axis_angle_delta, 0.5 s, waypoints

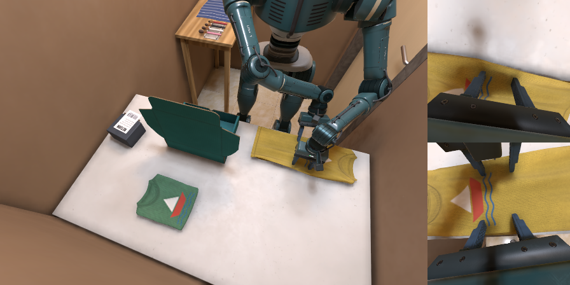R 342 180 28, 51 2 -86, 4 -100 0, 57. L 466 165 25, 9 -2 -100, -11 -99 1, 57. Base. Camera 878 -81 832, -47 -16 -87, -24 97 -4

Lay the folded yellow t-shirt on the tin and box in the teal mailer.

right position: 0.0 0.0 -0.6; rotation: -0.33 -0.51 -0.79 0.5; gripper: 4.9
left position: 0.0 0.0 -0.8; rotation: -0.43 0.22 0.88 0.4; gripper: 5.0
base: 0.0 0.0 0.0
